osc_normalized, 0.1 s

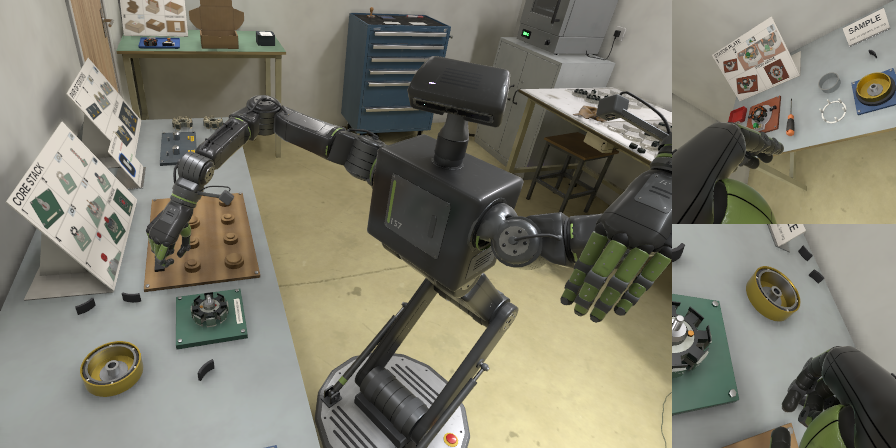R 514 -346 81, 2 -6 -100, 93 38 0, 6, tips 17 32 107, 18 62 108, 7 43 74, -10 40 66, -21 39 59. L 281 403 439, 0 0 -100, -100 0 0, 96, tips 15 12 123, 21 -106 124, 4 -106 125, -13 -107 122, -28 -104 102. Base. Camera 804 495 774, -57 -60 -56, -76 65 7

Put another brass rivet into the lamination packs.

[-0.011, -0.176, -0.005, -0.031, -0.004, -0.278, 0.87, 0.000, 0.000, 0.000, 0.000, 0.000, 0.000, 0.000, 0.000, 0.000, 0.000, 0.000, 0.000, 0.000, 0.000, 0.000, 0.000, 0.000, 0.000, 0.000, 0.000, 0.000, -1.00, 0.000, 0.000, 0.000, 0.000, 0.000, 0.000, 0.000, 0.000, 0.000, 0.000, 0.000, 0.000, 0.000, 0.000, 0.000, 0.000, 0.000, 0.000]
